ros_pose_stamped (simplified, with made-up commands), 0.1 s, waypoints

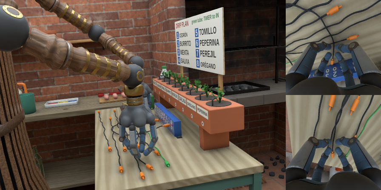R 513 -387 42, 0 0 -100, 91 -42 0, 26, tips 0 -22 179, 23 0 179, 0 23 179, -23 0 179. L 602 106 44, 0 0 -100, -36 93 0, 26, tips 0 23 179, 23 0 179, 0 -23 179, -23 0 179. Base. Camera 402 -1271 434, 15 97 -20, 98 -17 -9
right_pose: {position: {x: 0.5127, y: -0.3871, z: 0.0425}, orientation: {x: -0.843, y: -0.537, z: 0.000, w: 0.001}}
right_gripper: {position: 0.0255}
right_thumb: {thumb_x: 0.0000, thumb_y: -0.0225, thumb_z: 0.1790}
right_index: {index_x: 0.0231, index_y: 0.0001, index_z: 0.1789}
right_middle: {middle_x: 0.0000, middle_y: 0.0227, middle_z: 0.1791}
right_ring: {ring_x: -0.0227, ring_y: 0.0003, ring_z: 0.1785}
left_pose: {position: {x: 0.6023, y: 0.1057, z: 0.0442}, orientation: {x: -0.184, y: 0.983, z: 0.000, w: 0.001}}
left_gripper: {position: 0.0256}
left_thumb: {thumb_x: 0.0000, thumb_y: 0.0225, thumb_z: 0.1787}
left_index: {index_x: 0.0230, index_y: -0.0003, index_z: 0.1790}
left_middle: {middle_x: 0.0000, middle_y: -0.0227, middle_z: 0.1787}
left_ring: {ring_x: -0.0226, ring_y: 0.0003, ring_z: 0.1789}
base: {forward: 0.0000, left: 0.0000, turn_left: 0.000}

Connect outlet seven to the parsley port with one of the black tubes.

right_pose: {position: {x: 0.5128, y: -0.3872, z: 0.0420}, orientation: {x: -0.843, y: -0.537, z: 0.000, w: 0.001}}
right_gripper: {position: 0.0254}
right_thumb: {thumb_x: 0.0000, thumb_y: -0.0234, thumb_z: 0.1787}
right_index: {index_x: 0.0231, index_y: 0.0001, index_z: 0.1792}
right_middle: {middle_x: 0.0002, middle_y: 0.0234, middle_z: 0.1789}
right_ring: {ring_x: -0.0237, ring_y: 0.0005, ring_z: 0.1792}
left_pose: {position: {x: 0.6023, y: 0.1057, z: 0.0422}, orientation: {x: -0.184, y: 0.983, z: 0.001, w: 0.002}}
left_gripper: {position: 0.0260}
left_thumb: {thumb_x: 0.0000, thumb_y: 0.0234, thumb_z: 0.1786}
left_index: {index_x: 0.0236, index_y: -0.0003, index_z: 0.1789}
left_middle: {middle_x: -0.0008, middle_y: -0.0227, middle_z: 0.1788}
left_ring: {ring_x: -0.0226, ring_y: 0.0004, ring_z: 0.1789}
base: {forward: 0.0003, left: -0.0004, turn_left: 0.000}
